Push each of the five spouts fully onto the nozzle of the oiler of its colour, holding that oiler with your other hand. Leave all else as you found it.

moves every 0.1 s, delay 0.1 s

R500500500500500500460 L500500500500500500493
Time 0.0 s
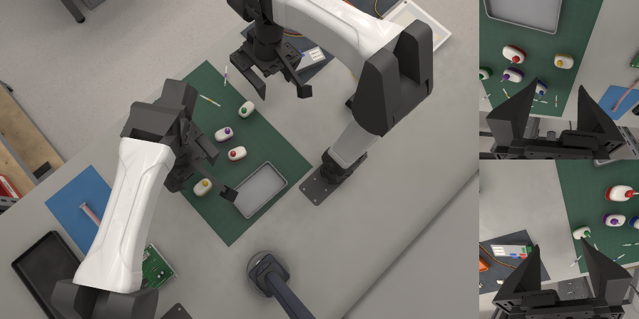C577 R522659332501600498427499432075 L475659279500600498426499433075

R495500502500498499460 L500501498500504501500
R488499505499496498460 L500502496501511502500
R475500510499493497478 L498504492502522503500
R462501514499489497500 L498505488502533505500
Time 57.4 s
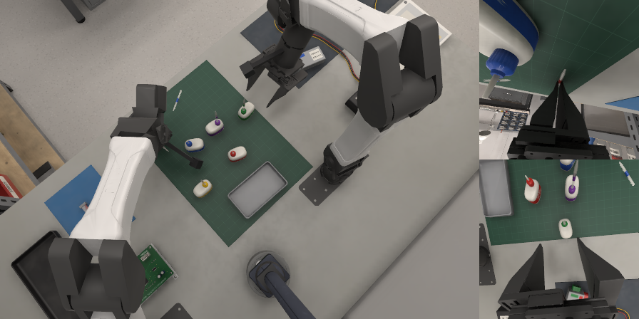C577 R513663327474593475421494561068 L443685307463588529437499422003

R515476476507473499500
R511493475510463499500
R507506477512456499500
R506511481514453500500
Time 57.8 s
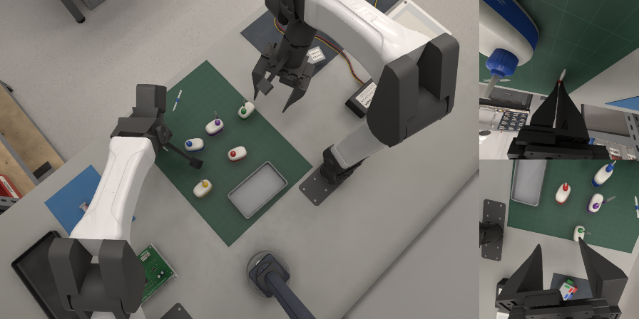C577 R518656318484596475404491525068 L443685307463588529437499422003

R508513484513451499500
R508512487511451499500
R508511490510451498500
R507510492510450498500
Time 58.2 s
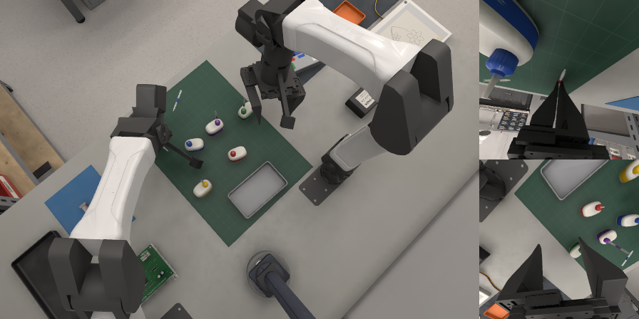C577 R520660312498599485409492460068 L443685307463588529437499422003

R505509495509451498500
R503508498509450497500
R501506500509450497500
R498503501509451497500
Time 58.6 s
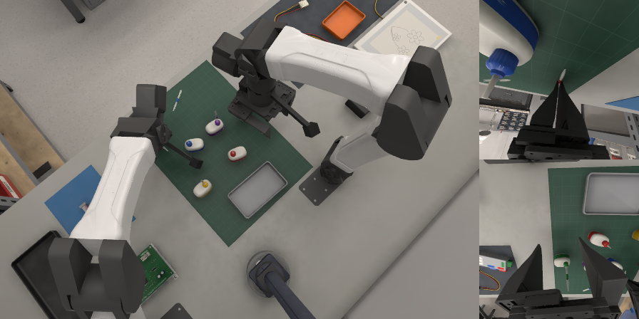C577 R522664310507600499454503411068 L443685307463588529437499422003

R495501502508450496500
R492500502508451495500
R489500501509450494500
R487499499510451494500
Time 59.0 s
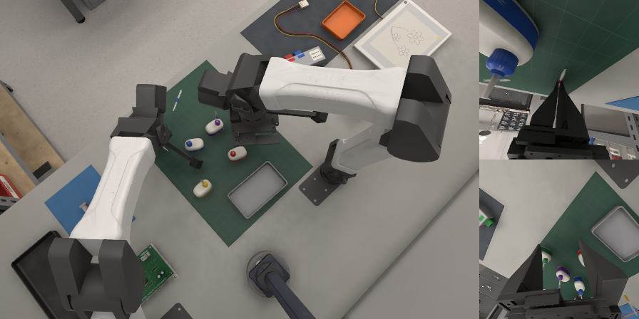C577 R519664311508598515519514403068 L443685307463588529437499422003

R484498498510450493500
R482496497510452493500
R479494494511452492500
R477493490511452491500
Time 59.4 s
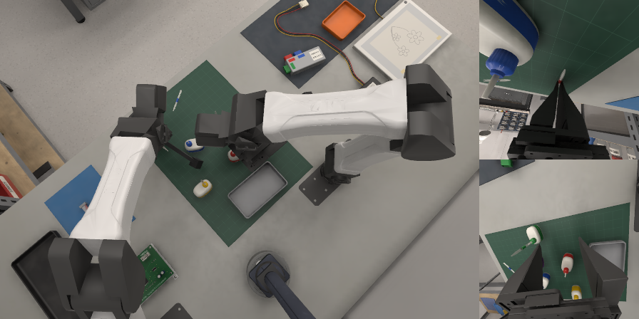C577 R512663310502595532576520438068 L443685307463588529437499422003

R477493486512452491500
R477493482513453491500
R478493479514455492500
R480493478513458492500
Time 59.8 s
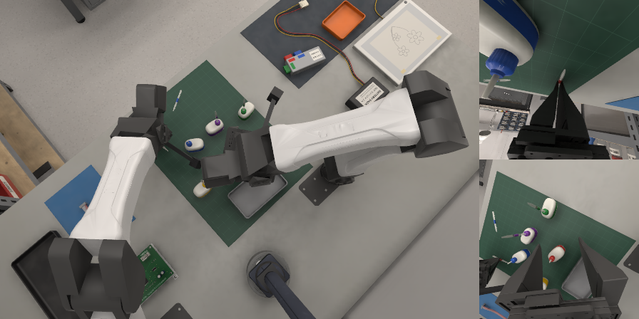C577 R503661303488589544599513500068 L443685307463588529437499422003

R485494481511467494500
R490495486508478496500
R495497492505488498500
hold
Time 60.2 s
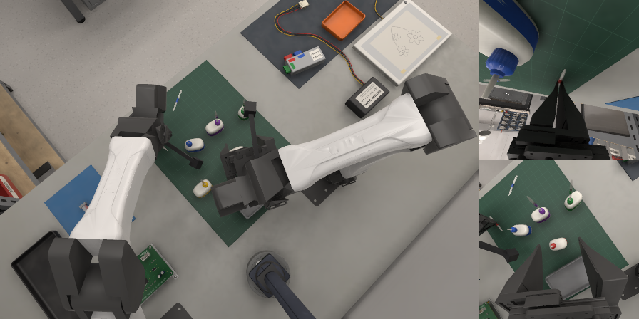C577 R498659296477584549592503539068 L443685307463588529437499422003

hold
hold
R499507496501497500500 L499497500500500500500
R498516491502495499500 L500484502501500499500
R498525488502494499500 L502471501502499496500
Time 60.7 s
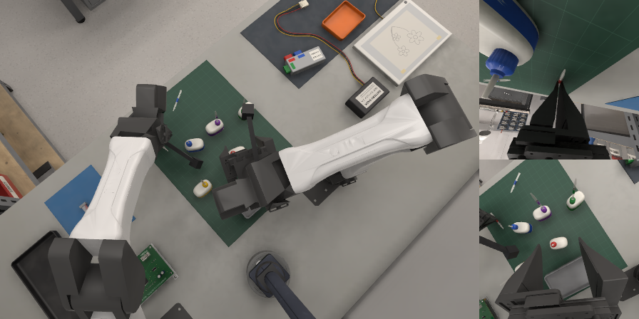C577 R497659295476584548591502541068 L443685307463588530437499422003

R499530487501494499500 L506459500504496492500
R500527492 L515447496506492483500
R501519497 L523440492508489474500
R501511500501499500500 L529437484507486467500
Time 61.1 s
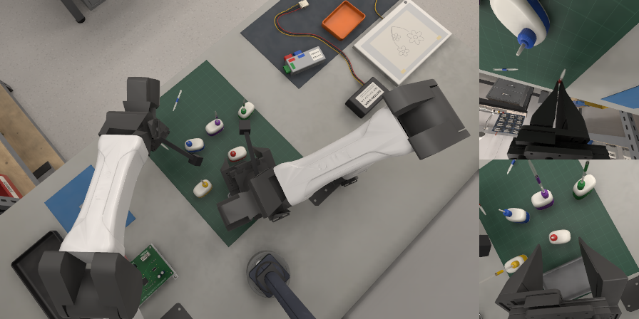C577 R497669291473584547588501548068 L446675305471591528441506419003

L531439478504484464500
L532439476502484463500
R501502500 L530438477501485465500
L528436475499487467500
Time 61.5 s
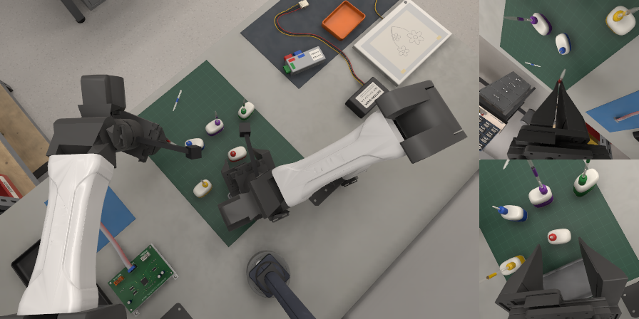C577 R497671291473584547588502548068 L458652298510594532469534411003

L527436473497488467500
L524436474497488468500
L522434474497489469500
L518436471496491471500
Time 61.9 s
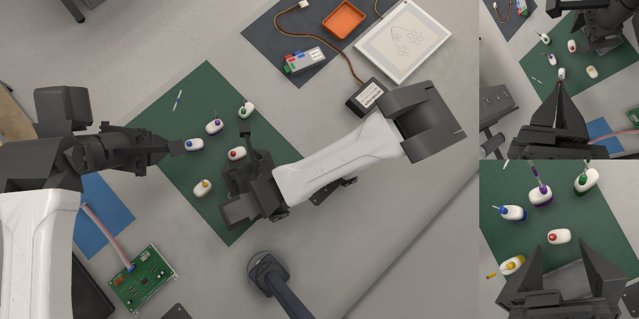C577 R497672291473584547588502548068 L469629289545583534501538407003

L515441469495492473500
L511453474496494478500
L508467481497496485500
L504483489497498492500
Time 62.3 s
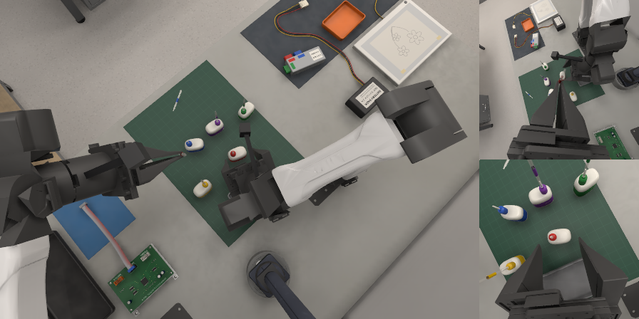C577 R497672291473584547588501548068 L475607279567565536523529407003

L501493494498499496500
hold
hold
R499509504500501499500 L500497498
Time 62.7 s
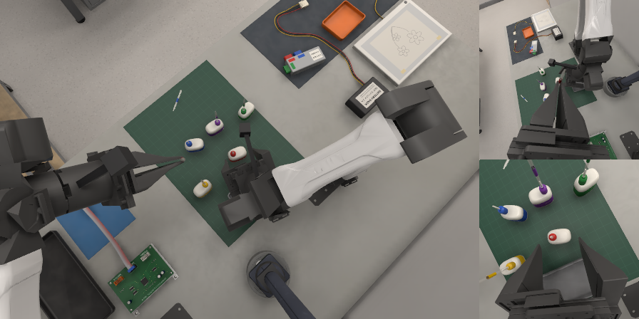C577 R497672291473584547588501548068 L476604276571561536526525407003

R498516507500502499500 L500497499501500499500
R498522509500502499500 L501496498
R498523511500502499500
R498518510 L500496498501499499500
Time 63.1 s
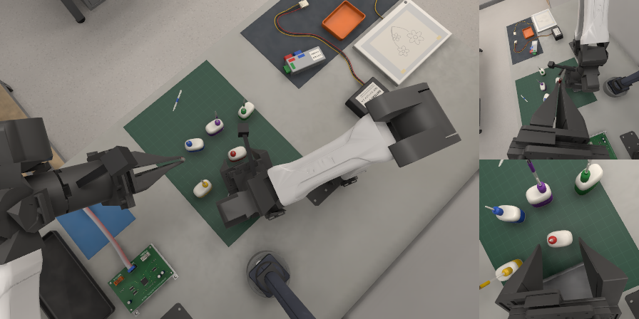C577 R496676293474584547589502546068 L476604276571561536526525407003

R499512507
R501507503
hold
R502504501
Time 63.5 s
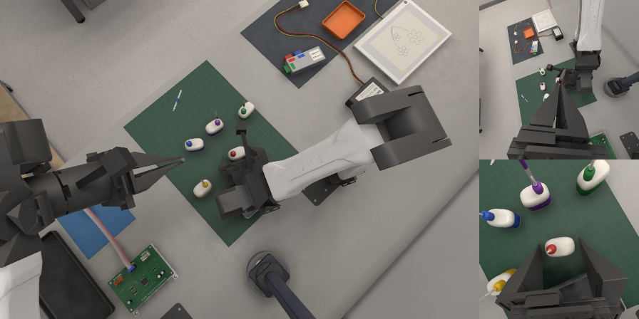C577 R495680295474584548589502545068 L476603276571560537526525407003

R502504501499500498475
hold
hold
R502503501500500499495
